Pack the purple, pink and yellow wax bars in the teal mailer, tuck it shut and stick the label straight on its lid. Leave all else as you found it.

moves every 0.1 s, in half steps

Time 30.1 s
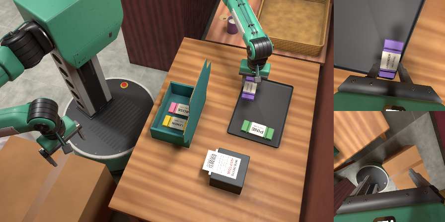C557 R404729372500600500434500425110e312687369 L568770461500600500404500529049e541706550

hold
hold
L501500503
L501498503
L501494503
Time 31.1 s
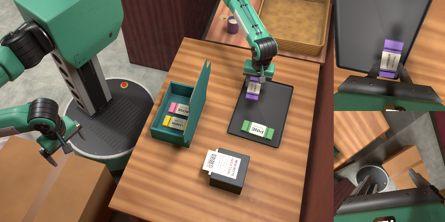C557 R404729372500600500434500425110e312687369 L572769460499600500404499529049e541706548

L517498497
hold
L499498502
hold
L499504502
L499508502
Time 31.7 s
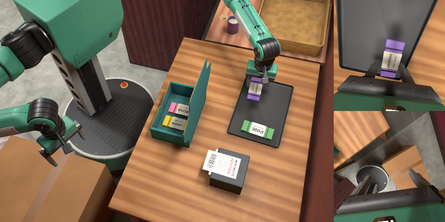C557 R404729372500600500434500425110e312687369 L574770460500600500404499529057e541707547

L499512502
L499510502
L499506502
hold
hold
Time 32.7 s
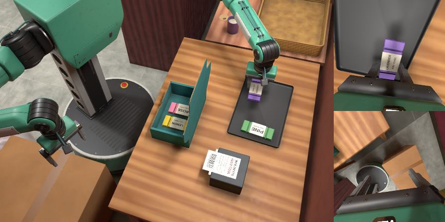C557 R404729372500600500434500425110e312687369 L574772460499600500404499529050e540708547

hold
L499498502500500500497
hold
hold
hold
L499488502
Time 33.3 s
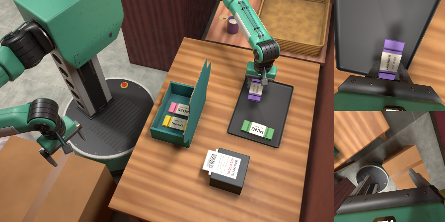C557 R404729372500600500434500425110e312687369 L574772460500600500404499529049e540708547

L498474504
L495454511500496500500e502476510
L489438523500490500500e503466526
L480430546500482500500
L469430563500474500500
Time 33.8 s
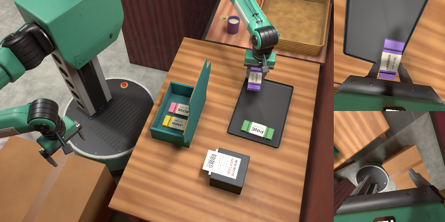C557 R404729372500600500434500425110e312688369 L571758467500600500402500520049e541702553

L456438567500468500500
L440450562500466500500
L422466551500464500500
L405478538502464501500
L396488529502466501500e494494535
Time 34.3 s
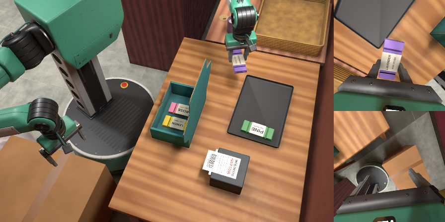C557 R404729372500600500434500425110e312688369 L551748480501600500401501488049e539698571

L391492522499466502500e494492526
L388494523499466502500
L387496522501466503500
L389496521502464501500
L392496516500464500500
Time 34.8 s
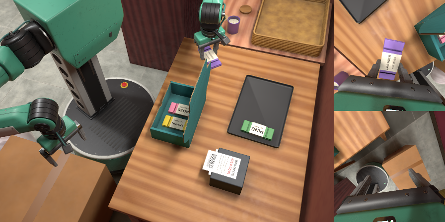C557 R404729372500600500434500425110e312687369 L522747485501600500410501457049e538697577

L400494500499466502500
L413496477499466502500e510494447
L433498447501466503500e516492419
L448498421500466500500e515496392
Re504496500 L458500404500466500500e510498380
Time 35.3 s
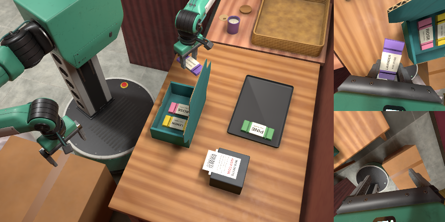C557 R404729372500600500434500425110e312687369 L503746473501600500428500431049e541696561

L464500397500466500500
L466500396500466500500
L467496395498466499500
L466500396497466501500
L469506400497466501500e475500396
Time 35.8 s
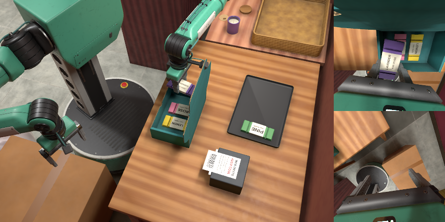C557 R404729372500600500434500425110e312687370 L494747444500600501453500412049e538696529

Re504504497 L477520411498472499500
L483538425498478499500
L493560447498486499500
L503572466
L506570483
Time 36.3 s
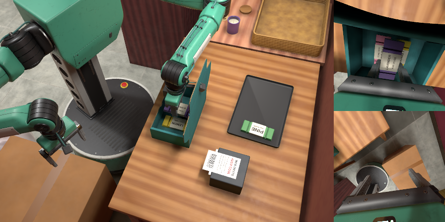C557 R404729372500600500434500425110e312687369 L492761428500600501467501406049e533702512

L504558496
L502538501
L502522501498498499508
L501510503
L501502503500500500500
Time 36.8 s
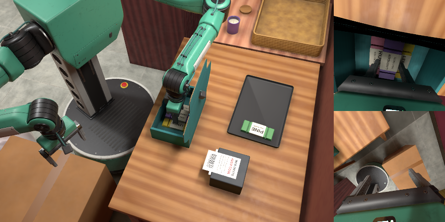C557 R404729372500600500434500425110e312687369 L492769427500600500467500406057e532707511

hold
hold
hold
L498484504e502488501
L498468504e501480498
L494442504e500470496
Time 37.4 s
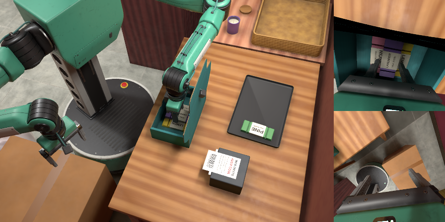C557 R404729372500600500434500425110e312687369 L492766427500600500467500406057e532705511

L491422505500500500467e500462496
L482414509e502456496
L474418512
L477440511
L483462507
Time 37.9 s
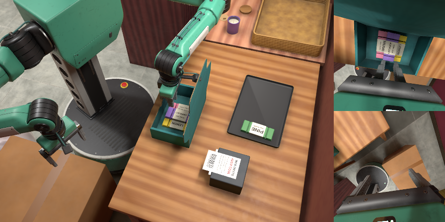C557 R404729372500600500434500425110e312687369 L487746429500600500467500406024e532695511

L491482505
hold
hold
B499500501
B496502510
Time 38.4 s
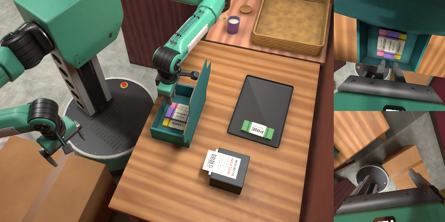C557 R404729372500600500434500425110e312687369 L486744430500600500467500406024e532694510

B489505527
L501498507 B481508545
B476509556
B474510561
B476510558
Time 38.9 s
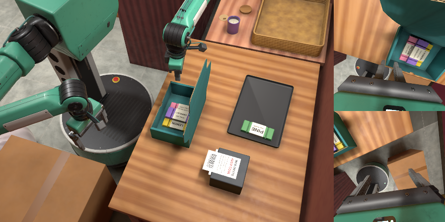C557 R425729388500600500449500414110e332687369 L494744461500600500485500401024e526694544

B480508548
B487505531
B494502513
L499498497500500500500
hold
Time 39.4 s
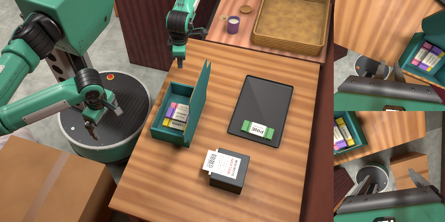C557 R432729396500600500455500411110e344687370 L496744473500600500493500400024e519694563

hold
hold
hold
hold
hold
R508496502500504500460 L499494502500504500500
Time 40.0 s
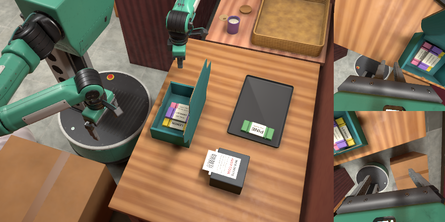C557 R432729396500600500455500411110e344687370 L496744473500600500493500400024e520694563

R517492502498512499460 L500486500498512499500
R532486502496522498460 L501476498496522498500
R546480502496530498460 L500468496496528498500
R555478501496534498460 L501462494496534498500
R558478500496536498477 L502458492496536498500
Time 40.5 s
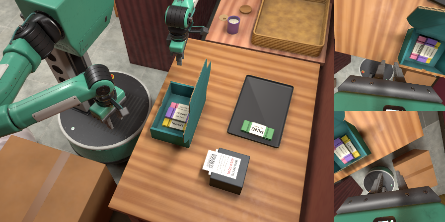C557 R442725395501600498437499422028e354683369 L496738472501600498472498404024e519691563

R558476500496536498500 L501458494496538498500
R557476501496536498500e565472503 L498460495496538498500
R557478501496536498500e562468506 L501460494495536497500
R558476500496538498500 L502458492496536496500
R558476500496538498500 L501458494497536496500
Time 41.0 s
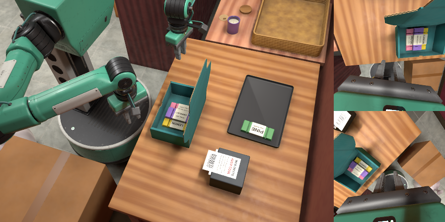C557 R458720395501600495415498448024e370676369 L497727469502600494441496419024e519687562

R558478500495536497500 L499458493496536498500
R558482500495536497500 L503462495496536498500
R557486497496536498500 L505466494496538498500
R557492492496536498500 L512474490495538497500e498490499
R557496488495536497500 L519482489495536497500
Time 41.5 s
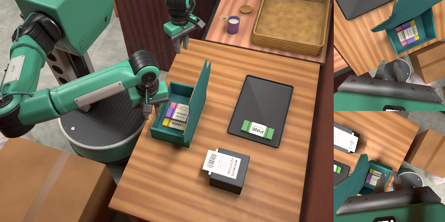C557 R474716393499600491402497480024e385671373 L498718466501599489417495445024e518683561

R559500484495538497500e557486519 L528492489496536498500
R559502484496538498500 L534498490496536498500
R557504484496536498500 L535502488496536498500
R555506483496536498500 L535502488496538496500
R553506484495534497500 L535502488496538496500
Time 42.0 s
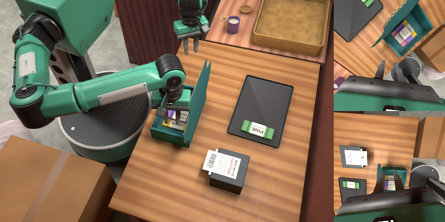C557 R489717388497599489401498515024e400669378 L507717463499599486403496476024e518685560

R546504487495530497500 L535502488495536497500
R536500491496522498500 L535504488496536498500
R523500494498514499500 L535504488496538498500
R510500498498508499500 L535502488495538497500
R502498501 L535500488496536496500
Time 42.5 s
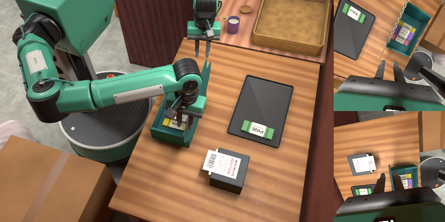C557 R498718385495599487406500533024e408669381 L517719459496598483401497511024e518689558

L531500491497532496500e497500487
L524502492496526498500
L518500495496518498500
L510500498498512499500
L504498500
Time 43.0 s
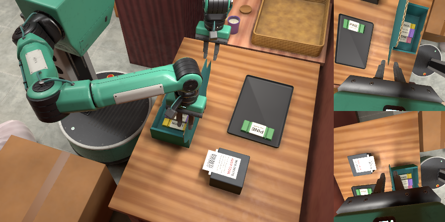C557 R498718385495599487406500533024e408669381 L523719456494598482405500532024e518689556

hold
hold
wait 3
R498496504
R497496505
hold
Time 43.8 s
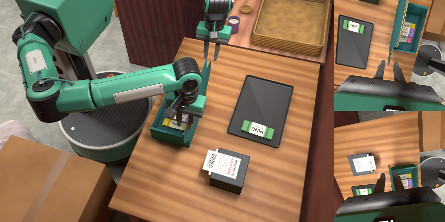C557 R498718385495599487406500533024e408669381 L524719456494598482405500533024e518689556

hold
hold
R499504502 L496504503
R499512502 L494512499500502500500
R498526499 L492526498
R496536498500500500497 L491536496500502500497
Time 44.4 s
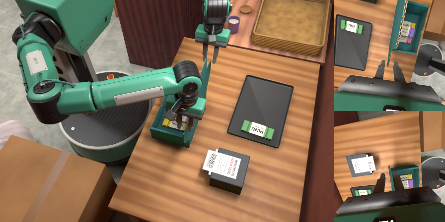C557 R498722385495599487406500533024e408670381 L523723456493598482406500534024e518691556

R495540497 L494540495
R495538497500500500497 L494538495498500499497
R496526498 L496530498
R498516499500500500497 L497518501500500500497
R499506502
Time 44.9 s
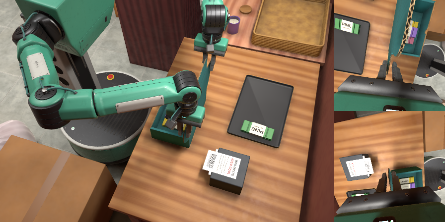C557 R497730384495599487406500533015e408674379 L522731454493598482406500534015e518696555

hold
L499498502
R498496504500500500497 L499498502500500500497
hold
R499498502500500500497 L499498502500500500497
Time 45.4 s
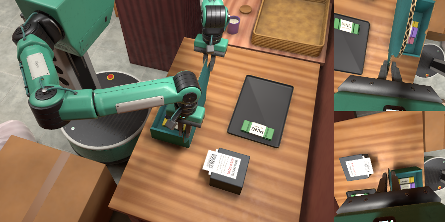C557 R497730384495599487406500533009e408674379 L522732454493598482406500534009e518696555

hold
R499498502500500500497 L498498504500500500497
hold
R498498504500500500497 L499498502500500500497
hold
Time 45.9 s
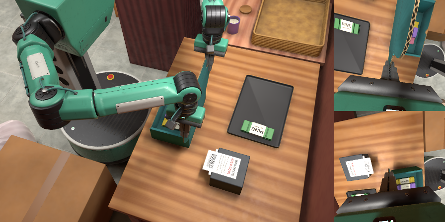C557 R497730384495599487406500533002e408674379 L522732454494598482406500534002e518696555

hold
R498498504500500500506 L498498504500500500506
hold
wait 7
R496498503500506500500 L497498505500496500500
R493498505500512500500 L495498506500488500500
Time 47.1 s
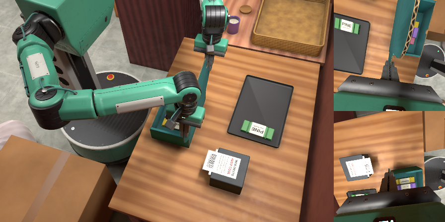C557 R497730384495599487406500535002e407674379 L522732454494598482405500533002e518696555

R490498506500522500500e504494504 L493498505500478500500e502494505
R487498509499530502500 L490498506500470500500
R484498510499536502500 L488498505500464500500
R483498512499538502500 L487498505500462500500
R485498513499540502500 L487498505500460500500
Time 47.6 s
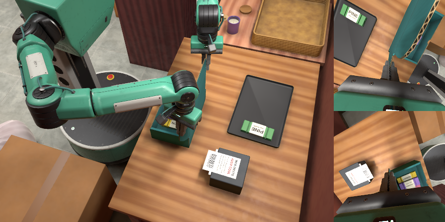C557 R494730386492599489419500559002e406673379 L519732455499598481400500505002e518695557

R484496514499540502500 L486498502500460500500
R486496515499540502500 L486498502500462500500
R486496515499538502500 L487498500500462500500
R488498516499538502500 L487498500500462500500e497490487
R489498517499540502500 L487498498500462500500
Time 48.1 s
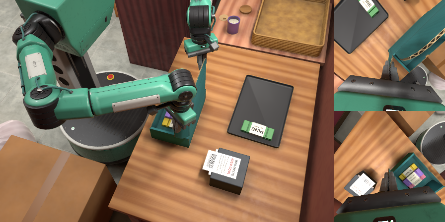C557 R491730389489599493445500584002e405673379 L516732454506598482405500469002e518693556

R491496518499540502500 L487498498500462500500
R491496518499538502500 L488498496500462500500
R493496519501538503500 L487498496500462500500
R492498521501540503500e510490507 L487498494500460500500
R495498520499540502500e510490507 L489498495500460500500
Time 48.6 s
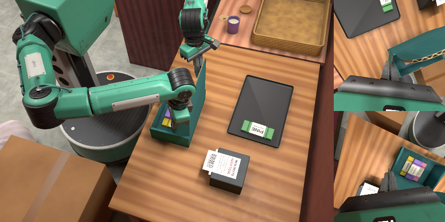C557 R489730393487599498479500598002e405671379 L513732453512598485422500437002e517692553

R497496521499538502500 L490498493500462500500
R497496521499538502500 L490498493500462500500
R498496521501538503500 L490498493501462498500
R501496521501538503500 L491498491501462498500
R501496521499538502500 L493498492499462497500e491492473
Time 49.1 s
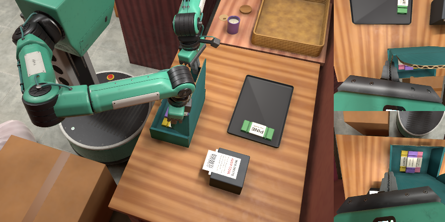C557 R489730398487599502515500599002e405671379 L511732450516598491449500414002e515691547

R501498521500536500500 L493498492499464497500e492490480
R499500520499534497500 L492500494498468495500
R491506518497524487500 L485504499494478486500
R479510516494512477500 L478508505490488475500
R472516515490504471500 L471512508487496467500
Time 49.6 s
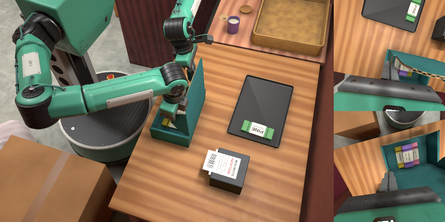C557 R488732402498600502540499592002e399670377 L508733449527596491472499404002e514689544

R471520514489500468500 L471516510486500464500
R471522513488498465500 L471518513487502463500
R474524512487498467500 L471520513489502463500
R475526510489496468506 L474522512490504466500e494496486
R476530508488494470500e446522487 L476526513490506466500e495496484
